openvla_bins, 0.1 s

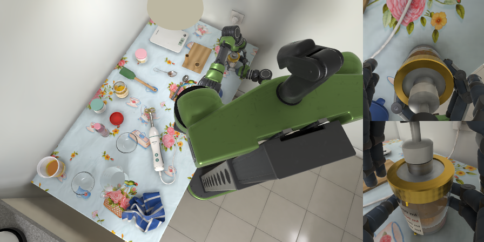R 321 -378 1404, -43 -70 57, 90 -41 16, 64, tips 0 -40 145, 12 41 146, -12 40 146. L 319 -394 1379, -3 31 95, 99 -11 7, 126, tips 0 75 145, 12 -74 146, -12 -74 147. Base. Camera 1264, 3 -30 -95

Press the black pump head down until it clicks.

128 128 128 128 128 128 100 128 128 128 128 128 128 128 128 128 128 129 131 128 128 128 255 128 128 128 128 128 128 128 128 128 128 128 128
